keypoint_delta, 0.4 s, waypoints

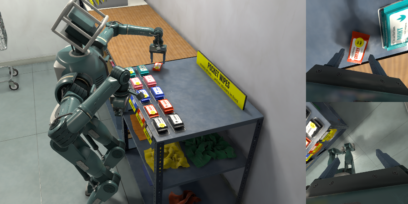R -122 815 1021, -1 100 0, -14 0 -99, 110. L 41 1015 1897, 0 100 -1, -98 0 21, 73. Base. Camera 1065, 0 58 81, 100 -1 0

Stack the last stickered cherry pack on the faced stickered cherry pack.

R499499501500501499500501499 L499522497502500502502500502 B500500500
